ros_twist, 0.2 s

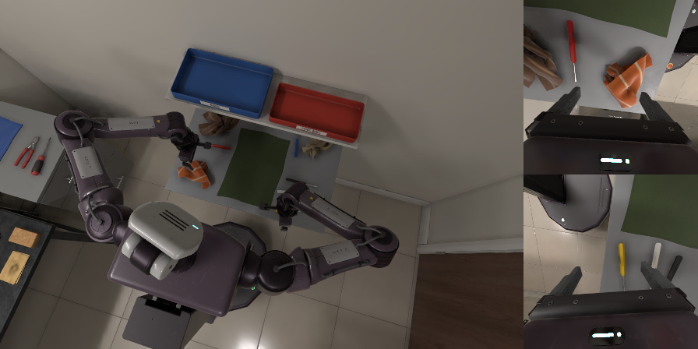R 296 -225 852, 0 0 -100, 97 25 0, 110. L 429 217 881, 0 0 -100, -100 -8 0, 110. Base. Camera 108 -184 2041, 27 8 -96, 28 -96 0

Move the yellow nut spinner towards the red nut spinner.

right_twist: {linear: {x: 0.000, y: 0.000, z: 0.000}, angular: {x: 0.00, y: 0.00, z: 0.00}}
right_gripper: {position: 0.110}
left_twist: {linear: {x: 0.000, y: 0.000, z: 0.000}, angular: {x: 0.00, y: 0.00, z: 0.00}}
left_gripper: {position: 0.110}
cmd_vel: {linear: {x: 0.131, y: -0.071}, angular: {z: 0.04}}
